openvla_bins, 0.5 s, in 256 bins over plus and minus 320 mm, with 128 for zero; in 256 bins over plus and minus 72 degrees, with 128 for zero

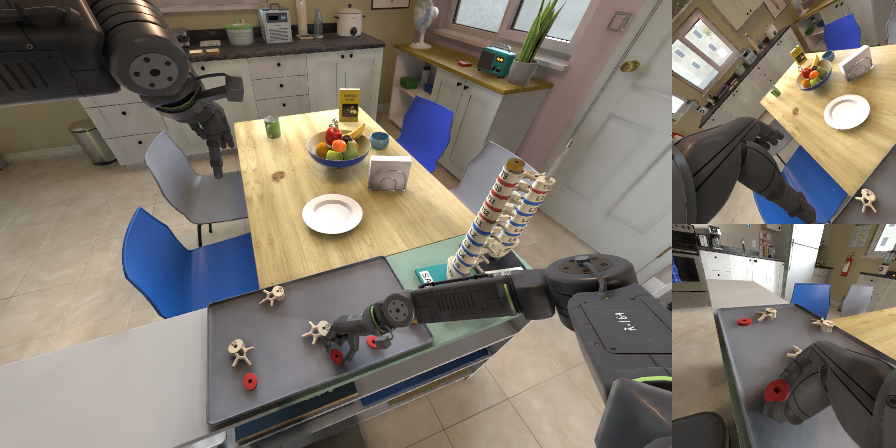R 2 301 619, -28 93 26, -86 -36 37, 20, tips 14 16 105, 13 59 105, 5 37 60, -8 34 54, -18 33 48. L -189 -113 445, 0 72 69, 14 69 -71, 81, tips 13 10 103, 18 -89 104, 3 -90 105, -11 -90 102, -24 -88 86. Base. Head -8 44. Camera 663, 0 -72 -70

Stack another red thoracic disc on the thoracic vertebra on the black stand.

129 107 111 125 135 135 12 128 127 128 128 128 128 128 128 127 128 128 127 128 128 127 128 128 128 128 128 128 255 128 128 128 128 128 128 128 128 128 128 128 128 128 128 128 128 128 128 128 128
